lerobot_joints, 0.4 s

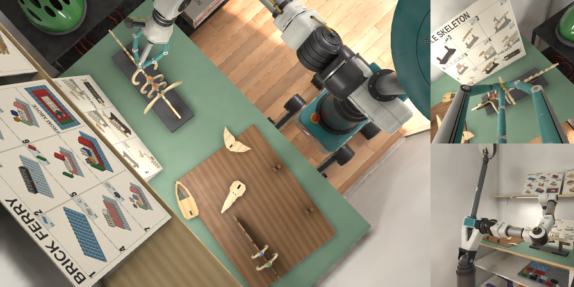R joints 142 96 -82 102 -91 99 -21, 529 -535 235, 54 -4 -84, -76 -44 -47, 3, tips 0 -8 199, 10 5 200, -6 2 198. Torso joints 130. Base. Camera 624 -103 1468, -8 -9 -99, -73 68 0
{"j1.pos": 141.7, "j2.pos": 95.7, "j3.pos": -81.6, "j4.pos": 101.6, "j5.pos": -90.7, "j6.pos": 98.8, "j7.pos": -21.0, "grip.pos": 2, "thumb_x.pos": 0.0, "thumb_y.pos": -7.8, "thumb_z.pos": 198.5, "index_x.pos": 9.7, "index_y.pos": 4.8, "index_z.pos": 200.2, "middle_x.pos": -5.5, "middle_y.pos": 1.8, "middle_z.pos": 198.2, "t1.pos": 130.1, "forward.pos": 0.0, "left.pos": 0.0, "turn_left.pos": 0.0}

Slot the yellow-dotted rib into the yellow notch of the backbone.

{"j1.pos": 140.1, "j2.pos": 99.6, "j3.pos": -84.5, "j4.pos": 105.3, "j5.pos": -91.2, "j6.pos": 93.8, "j7.pos": -21.2, "grip.pos": 0, "thumb_x.pos": 0.0, "thumb_y.pos": -4.9, "thumb_z.pos": 197.2, "index_x.pos": 0.0, "index_y.pos": -1.3, "index_z.pos": 196.7, "middle_x.pos": 0.2, "middle_y.pos": 2.6, "middle_z.pos": 196.5, "t1.pos": 128.1, "forward.pos": 0.0, "left.pos": 0.0, "turn_left.pos": 0.0}
